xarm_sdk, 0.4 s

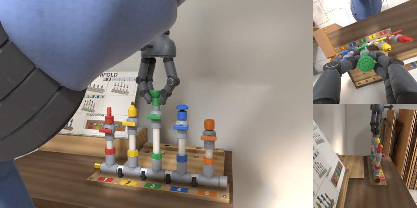R 572 -110 1092, -2 3 -100, 17 99 3, 16, tips 0 -21 176, 15 17 178, -15 18 178. Camera -35 -471 1168, 85 51 -14, 51 -86 -1
arm.set_servo_cartesian([571.7, -109.9, 1092.2, 178.4, -1.7, 170.5])
arm.set_gripper_position(90)
arm.move_thumb(0.0, -21.0, 176.0)
arm.move_index(15.2, 16.9, 177.5)
arm.move_middle(-15.2, 18.1, 178.0)

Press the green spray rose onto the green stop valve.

arm.set_servo_cartesian([571.9, -111.3, 1086.8, 178.5, -1.7, 170.5])
arm.set_gripper_position(1)
arm.move_thumb(0.0, 16.1, 155.0)
arm.move_index(15.2, -12.1, 163.5)
arm.move_middle(-15.2, -12.9, 163.0)
